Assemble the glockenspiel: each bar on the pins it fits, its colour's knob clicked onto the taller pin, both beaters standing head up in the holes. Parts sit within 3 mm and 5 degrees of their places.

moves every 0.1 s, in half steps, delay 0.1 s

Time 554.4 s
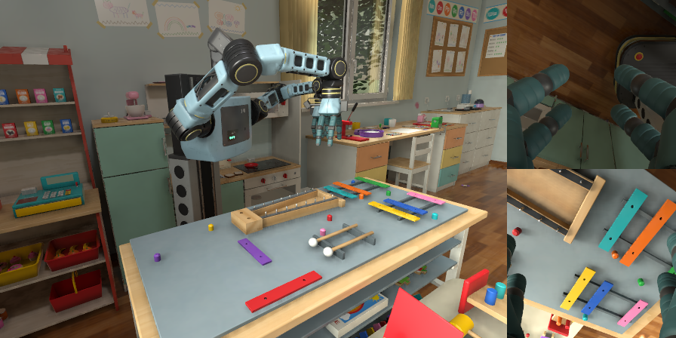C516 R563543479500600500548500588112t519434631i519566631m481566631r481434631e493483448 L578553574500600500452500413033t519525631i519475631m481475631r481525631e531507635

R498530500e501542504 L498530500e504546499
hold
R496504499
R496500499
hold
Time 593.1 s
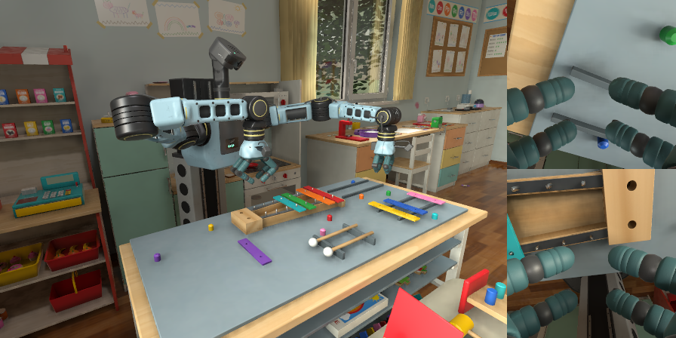C516 R496566442499600500407499464021t519482609i519519609m481519609r481482609e423512413 L622581496500600500438500422021t519518609i519481609m481481609r481518609e579522557

B505510427
B504510428
B504509433
B503508441
B503507451
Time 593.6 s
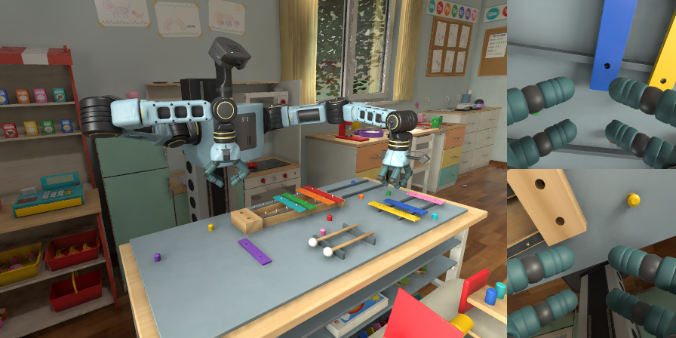C516 R477566438499600500401499488021t519482609i519519609m481519609r481482609e402512426 L613581461500600500421500439021t519518609i519481609m481481609r481518609e586522533

B502505463
B501503477
hold
hold
hold
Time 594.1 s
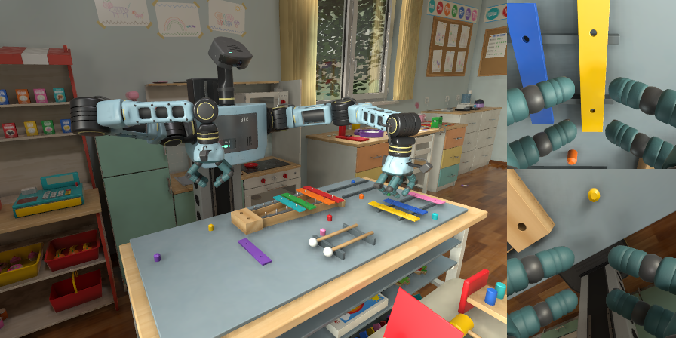C516 R468566438499600500400499500021t519482609i519519609m481519609r481482609e392512435 L605581444500600500414500449021t519518609i519481609m481481609r481518609e587522519

hold
Lt500501500i500499500m500499500r500501500
L498506502t500502500i500498500m500498500r500502500
L496516501
L496528501
L496536499
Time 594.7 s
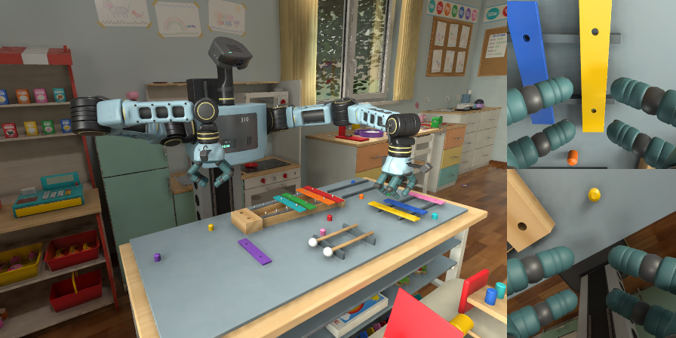C516 R468566438499600500400499499021t519482609i519519609m481519609r481482609e392512435 L605582445500600500414500449024t519520609i519480609m481480609r481520609e587522519

L496542501
L496544501
L498540502
L498532502
L500524502
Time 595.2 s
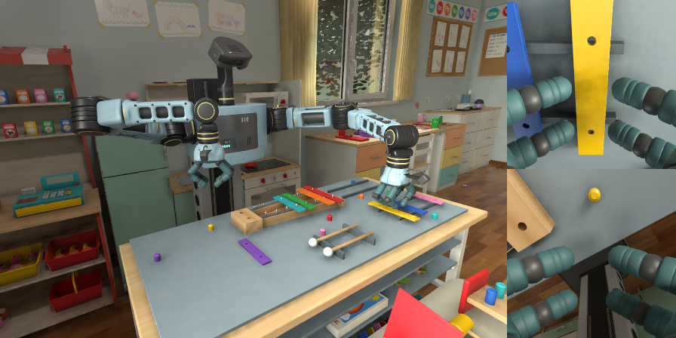C516 R468566438499600500400499499021t519482609i519519609m481519609r481482609e392512435 L604590444500600500414500449024t519520609i519480609m481480609r481520609e587525519

L498516502
hold
hold
hold
hold
